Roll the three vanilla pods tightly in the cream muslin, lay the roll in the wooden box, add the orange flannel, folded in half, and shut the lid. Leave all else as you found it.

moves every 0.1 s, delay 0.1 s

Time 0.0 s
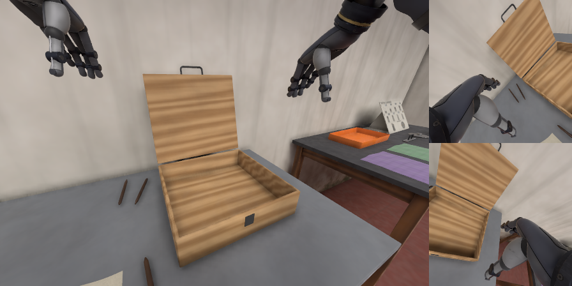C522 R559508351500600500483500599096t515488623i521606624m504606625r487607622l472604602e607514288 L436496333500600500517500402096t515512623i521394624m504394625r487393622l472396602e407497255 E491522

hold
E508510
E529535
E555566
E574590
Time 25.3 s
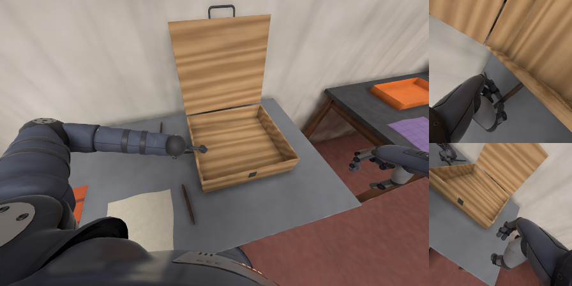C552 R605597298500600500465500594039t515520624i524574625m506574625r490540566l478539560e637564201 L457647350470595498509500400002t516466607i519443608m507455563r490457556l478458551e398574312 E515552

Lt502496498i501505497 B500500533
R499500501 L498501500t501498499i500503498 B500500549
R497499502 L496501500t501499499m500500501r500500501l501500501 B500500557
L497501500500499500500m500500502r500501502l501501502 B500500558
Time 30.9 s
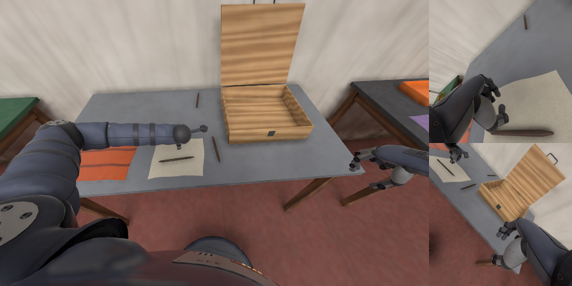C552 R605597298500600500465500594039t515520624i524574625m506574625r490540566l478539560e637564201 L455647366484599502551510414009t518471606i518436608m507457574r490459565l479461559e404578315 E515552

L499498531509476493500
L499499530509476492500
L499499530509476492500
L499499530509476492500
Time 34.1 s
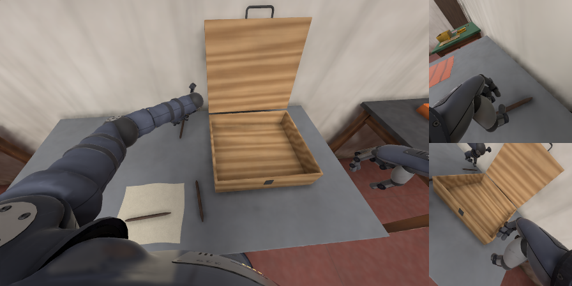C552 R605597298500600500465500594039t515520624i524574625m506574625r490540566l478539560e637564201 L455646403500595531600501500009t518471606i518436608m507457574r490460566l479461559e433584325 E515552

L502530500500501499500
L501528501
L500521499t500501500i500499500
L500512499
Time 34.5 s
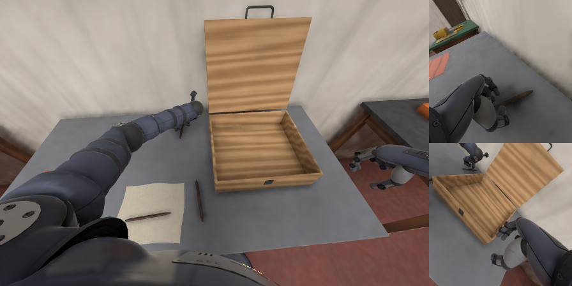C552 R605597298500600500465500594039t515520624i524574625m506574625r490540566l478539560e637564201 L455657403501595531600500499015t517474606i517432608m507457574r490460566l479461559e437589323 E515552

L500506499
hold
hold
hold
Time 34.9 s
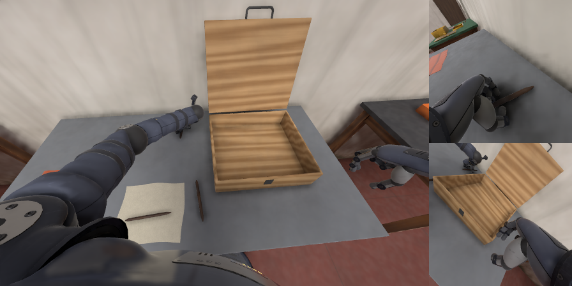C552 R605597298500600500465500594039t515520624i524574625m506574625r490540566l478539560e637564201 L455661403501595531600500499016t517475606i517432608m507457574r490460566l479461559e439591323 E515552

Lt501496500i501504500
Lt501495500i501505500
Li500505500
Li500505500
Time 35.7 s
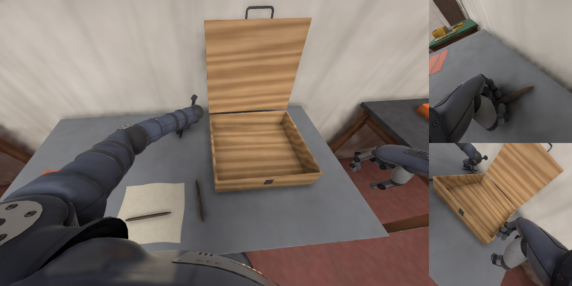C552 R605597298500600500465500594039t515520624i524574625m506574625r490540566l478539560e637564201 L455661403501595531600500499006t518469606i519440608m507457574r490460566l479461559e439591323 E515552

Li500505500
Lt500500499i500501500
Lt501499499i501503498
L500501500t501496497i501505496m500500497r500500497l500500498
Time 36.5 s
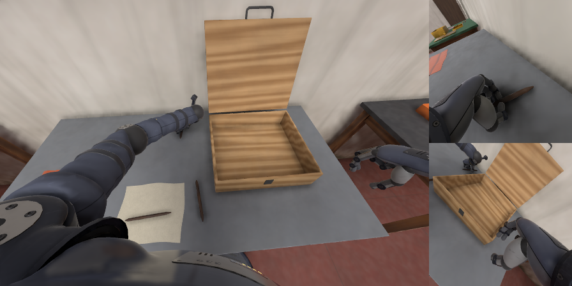C552 R605597298500600500465500594039t515520624i524574625m506574625r490540566l478539560e637564201 L455661403501595531600500499002t518466606i518443608m507456571r490460563l479461557e439591324 E515552

Lm500500497l500500498
L500499500m500500497r500500497l500500498
L500493500
L500484500m500500497r500499497l500499498
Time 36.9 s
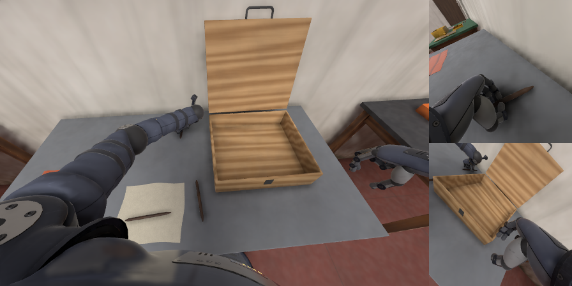C552 R605597298500600500465500594039t515520624i524574625m506574625r490540566l478539560e637564201 L455661403501595531600500499002t518466606i518443608m507456568r490460560l479460554e439591323 E515552

L501470498
L502461495500502500500m500500497l500499498e480483505
L507464487500511500500
L511473478500521500500m500499498r499499499l500499499
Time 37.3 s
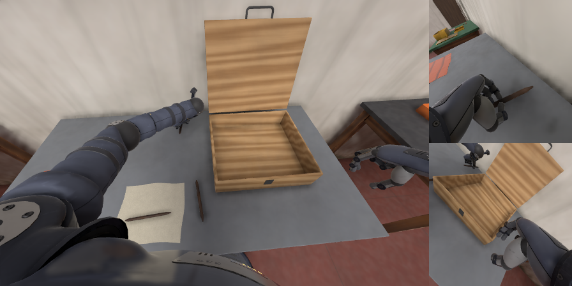C552 R605597298500600500465500594039t515520624i524574625m506574625r490540566l478539560e637564201 L456649402501595532600500497002t518466606i518443608m507456564r490459557l479459552e432586325 E515552

L513479472499527500500
L515481470499528500500
L517481470500528500500r500498499
L517481470500528500500e470487489
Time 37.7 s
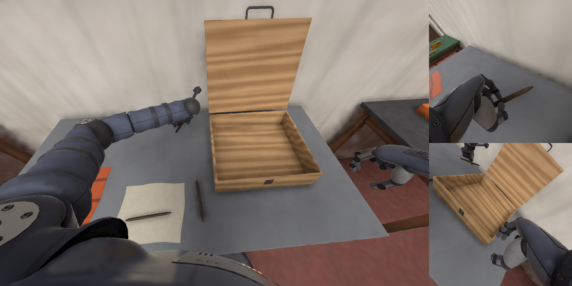C552 R605597298500600500465500594039t515520624i524574625m506574625r490540566l478539560e637564201 L463638391512595529592500462002t518466606i518443608m507455563r490458556l478458551e416582320 E515552

L517482470500527500500e473485490
L517482470500527500500
L516481471499528500500
L516481471499528500500
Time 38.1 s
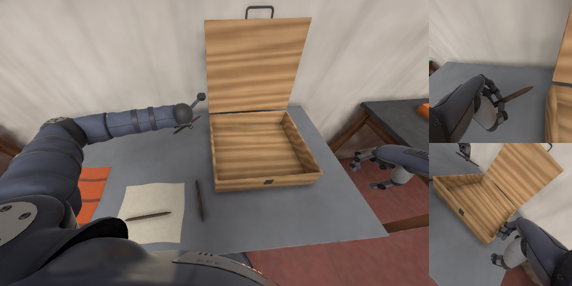C552 R605597298500600500465500594039t515520624i524574625m506574625r490540566l478539560e637564201 L471629377522595522568501427002t518466606i518443608m507455563r490457556l478458551e403576315 E515552

L517481471500527500500
L518481471500527499500
L518480471500527499500
L517481471499527500500e487485492
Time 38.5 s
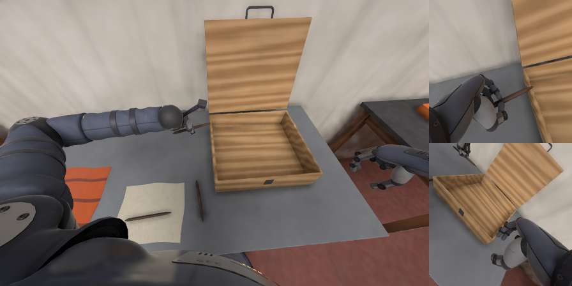C552 R605597298500600500465500594039t515520624i524574625m506574625r490540566l478539560e637564201 L478621363529595511532501405002t518466606i518443608m507455563r490457556l478458551e395571310 E515552

L517481471499528500500e489484493
L517481472500527500500
L515484476500523500500
L512487481500518499500
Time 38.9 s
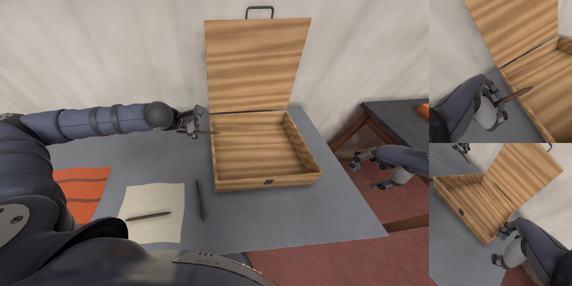C552 R605597298500600500465500594039t515520624i524574625m506574625r490540566l478539560e637564201 L486612350530595498491501400002t518466606i518443608m507455563r490457556l478458551e390566307 E515552

L506493490499510499500
L501498497
hold
L500500501500500500500
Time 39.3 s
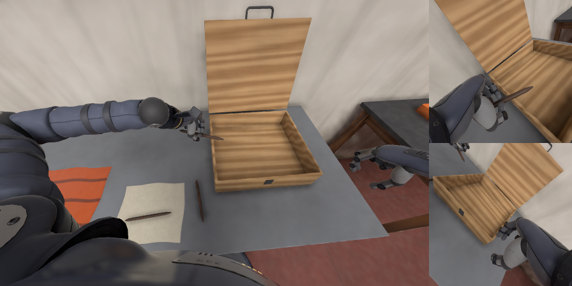C552 R605597298500600500465500594039t515520624i524574625m506574625r490540566l478539560e637564201 L489609344530595492474500403002t518466606i518443608m507455563r490457556l478458551e389564306 E515552

hold
B499500501
B492500507
B480500520
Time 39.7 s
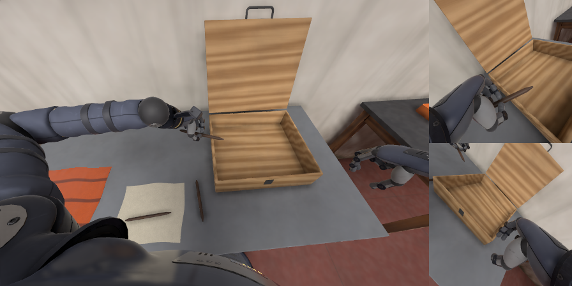C552 R605597298500600500465500594039t515520624i524574625m506574625r490540566l478539560e637564201 L490609344530595492474500404002t518466606i518443608m507455563r490457556l478458551e389564306 E515552

B466499534
R497497496 L496497495 B455498546
B446497553
B442497556
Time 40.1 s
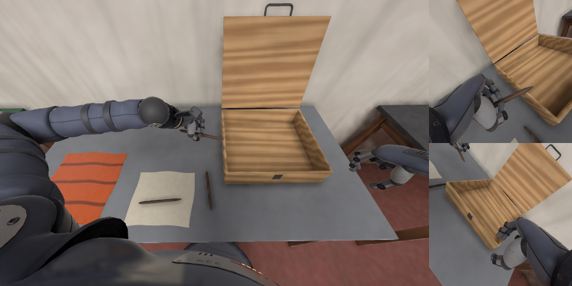C552 R605597298500600500465500594039t515520624i524574625m506574625r490540566l478539560e637563201 L489609344530595492474500403002t518466606i518443608m507455563r490457556l478458551e389564306 E515552

B442497555
B446497552
B453498545
B463499534
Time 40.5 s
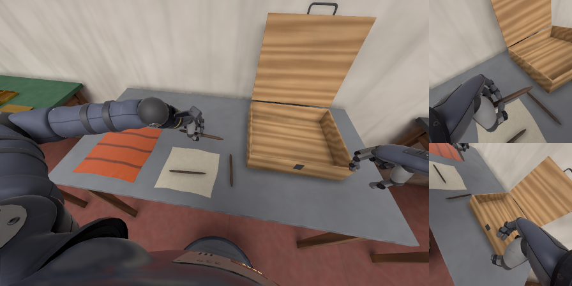C552 R605596299500600500465500594039t515520624i524574625m506574625r490540566l478539560e637563202 L489609345530595492474500403002t518466606i518443608m507455563r490457556l478458551e387564301 E515552

B476499522
B490500510
R503502503 L503502504
hold
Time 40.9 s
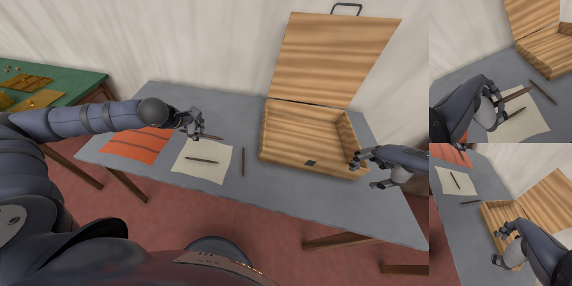C552 R605596299500600500465500594039t515520624i524574625m506574625r490540566l478539560e638563203 L489608345530595493474501403002t518466606i518443608m507455563r490457556l478458551e389564307 E515552

hold
L499499498
hold
hold
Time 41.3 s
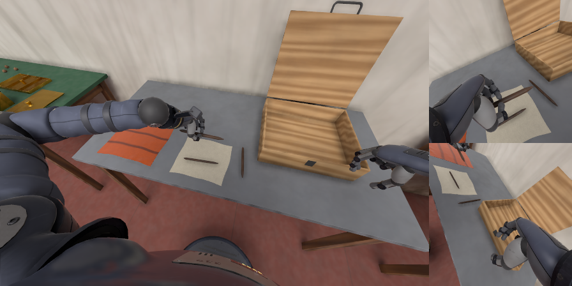C552 R605597298500600500465500594039t515520624i524574625m506574625r490540566l478539560e637564201 L489609345530595492474500403002t518466606i518443608m507455563r490457556l478458551e389564306 E515552

R500501501
hold
hold
L499514499
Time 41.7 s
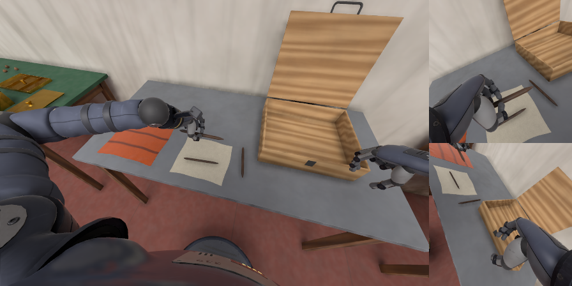C552 R605597298500600500465500594039t515520624i524574625m506574625r490540566l478539560e637564201 L489609344530595492474500403002t518466606i518443608m507455563r490457556l478458551e389564306 E515552

L498530499
L498544500
L497552500
L497556499
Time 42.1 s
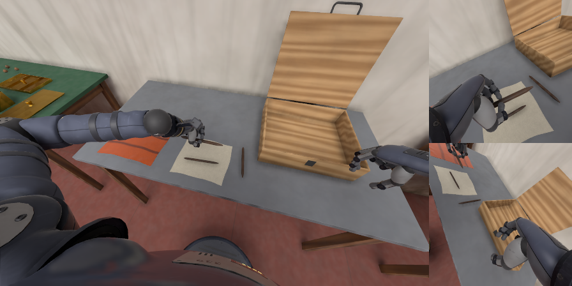C552 R605597298500600500465500594039t515520624i524574625m506574625r490540566l478539560e637564201 L489621345530595492474500403002t518466606i518443608m507455563r490457556l478458551e389569305 E515552

L497553499e506519498
L498543499
L498529500
L499515500
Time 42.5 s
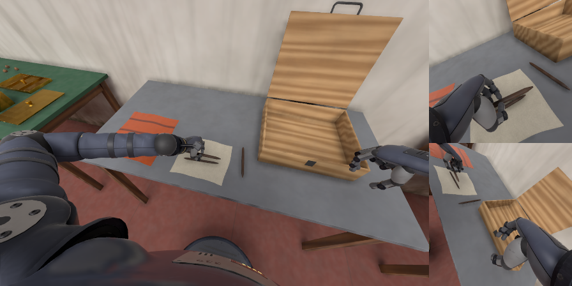C552 R605597298500600500465500594039t515520624i524574625m506574625r490540566l478539560e637564201 L488644344530595492474500404002t518466606i518443608m507455563r490457556l478458551e391577304 E515552

hold
hold
hold
L498508499
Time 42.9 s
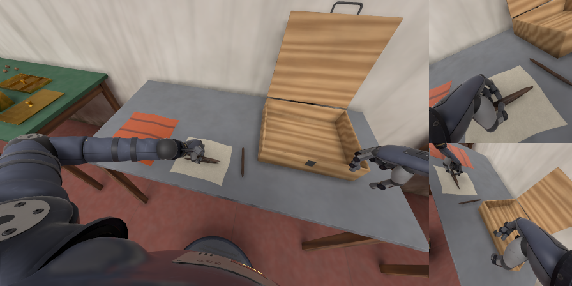C552 R605597298500600500465500594039t515520624i524574625m506574625r490540566l478539560e637564201 L488647344530595492474500403002t518466606i518443608m507455563r490457556l478458551e391579304 E515552

L497518498
L497521498
L498519499
L499515499
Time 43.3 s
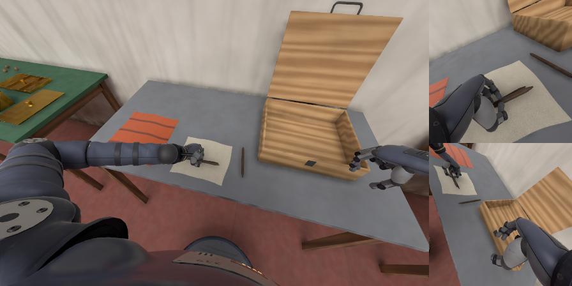C552 R605597298500600500465500594039t515520624i524574625m506574625r490540566l478539560e637564201 L487655344530595492474500404002t518466606i518443608m507455563r490457556l478458551e392582303 E515552

L500510499
L500505500
hold
hold
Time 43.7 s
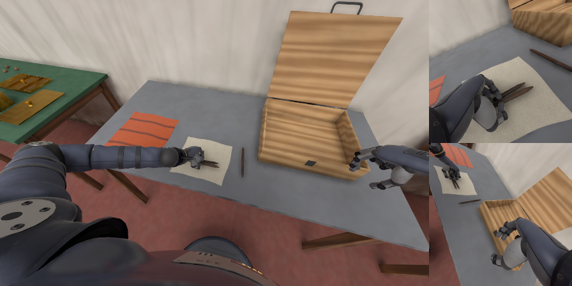C552 R605597298500600500465500594039t515520624i524574625m506574625r490540566l478539560e637564201 L486659344530595492474500403002t518466606i518443608m507455563r490457556l478458551e393584302 E515552

Lt499496497i502507495
Lt499496499
Lt499498499i500503498
Lt501500500i499500500
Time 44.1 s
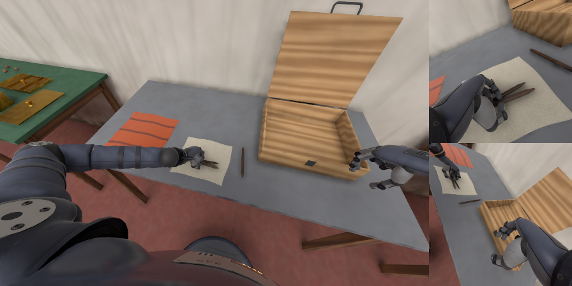C552 R605597298500600500465500594039t515520624i524574625m506574625r490540566l478539560e637564201 L486659343530595492474500403002t517467607i519443608m507455563r490457556l478458551e393584302 E515552

L500500500t501502500i499498501
Lt501503500i500496500
Lt500505500i499495500
Li499492500m500501503r500502502l500501502
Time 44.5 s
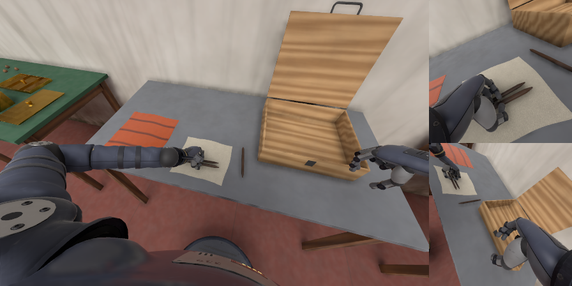C552 R605597298500600500465500594039t515520624i524574625m506574625r490540566l478539560e637564201 L486658344530595492474500403005t518469607i518441608m507455563r490457556l478458551e393584302 E515552

Lt499501500i499495500m500501507r500501504l501502503
Lm500501509r500502507l501502506
L500496500l500501503
L500490500m499500505r500501503
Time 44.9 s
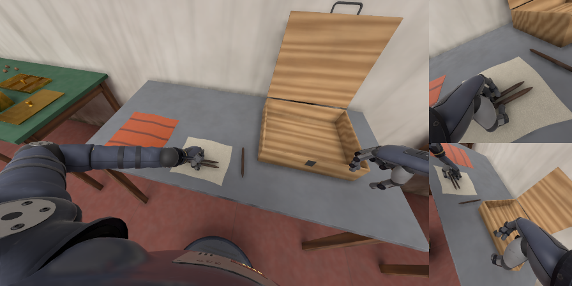C552 R605597298500600500465500594039t515520624i524574625m506574625r490540566l478539560e637564201 L486658343530595492474500403010t517471607i518435608m507457570r490459561l479460555e393584302 E515552

L500481500r500500502l500500502
L501473500i500501500r500500502
L509475501501505501500e500487508
L519484501503515502500m500500501r500500502l500500502e510490515
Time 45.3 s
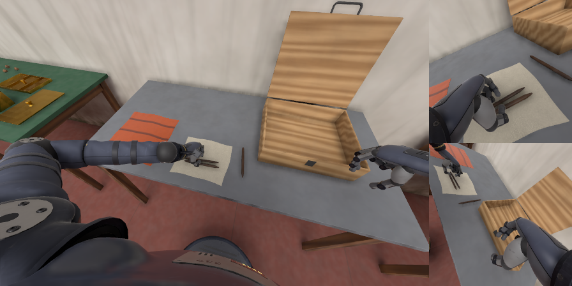C552 R605597298500600500465500594039t515520624i524574625m506574625r490540566l478539560e637564201 L487649344530595492473501404009t517471607i517435608m506457573r490459564l478460558e391581302 E515552

L526492502504521503500
L530497502504524503500l501500501
L531499502505525503500r500501501
L531499502505524503500
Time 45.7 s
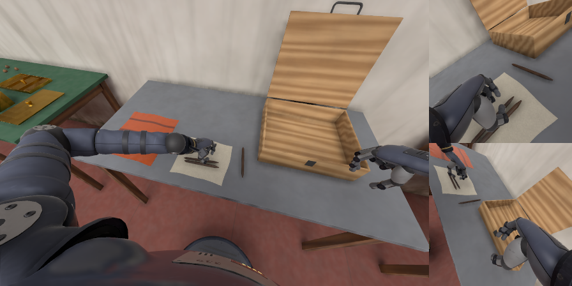C552 R605597298500600500465500594039t515520624i524574625m506574625r490540566l478539560e637564201 L499646344522597489443504418009t517471607i518436608m506457574r490459566l479461559e397578310 E515552

L531499501505524503500
L531500501505525503500
L531500501505525503500e535481525
L531500502505524503500e538478524
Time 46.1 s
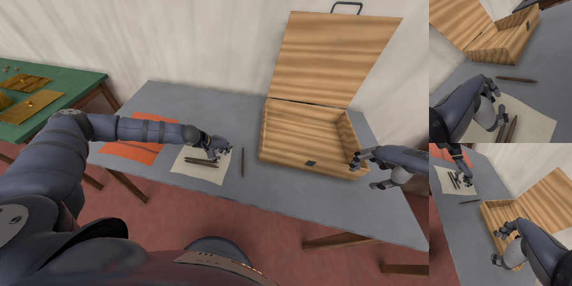C552 R605597298500600500465500594039t515520624i524574625m506574625r490540566l478539560e637564201 L512646345513599490417506445009t517470607i518436608m506457574r490460566l479460559e410574320 E515552

L530500502505524503500
L530499501505525503500
L530499501505525503500
L530500501505524503500
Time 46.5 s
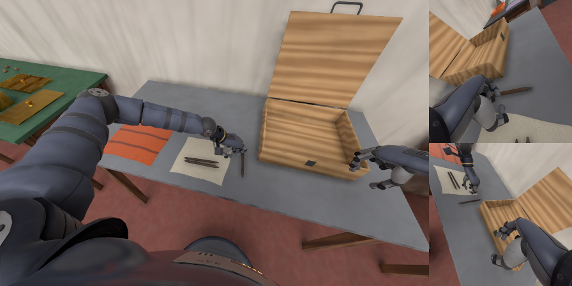C552 R605597298500600500465500594039t515520624i524574625m506574625r490540566l478539560e637564201 L526646346505600494402504481009t517470607i518436608m506457574r490460566l479460559e427565330 E515552

L527500500505522503500
L522499500504518502500
L514500500502512501500
L506500500
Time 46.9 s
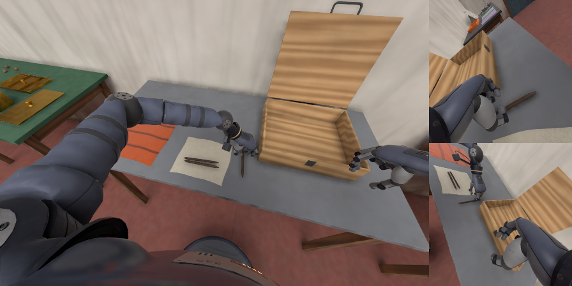C552 R605597298500600500465500594039t515520624i524574625m506574625r490540566l478539560e637564201 L536646346500600499401500511009t517470607i518436608m506457574r490460566l479460559e441569331 E515552

hold
L499500500501500500500
hold
Lt500501500i500499500
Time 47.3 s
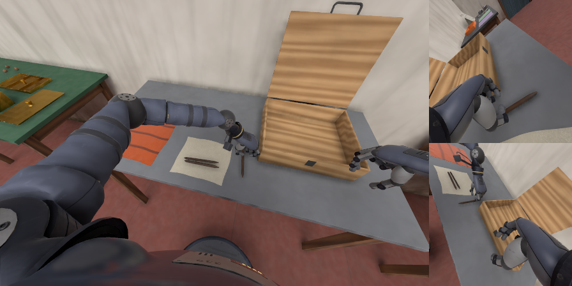C552 R605597298500600500465500594039t515520624i524574625m506574625r490540566l478539560e637564201 L537646347500600500401500513009t517470607i518436608m506457574r490460566l479460559e443570332 E515552

L498507500t500504500i500496500
L495518500
L494526501500501500500
L496528501e504516496
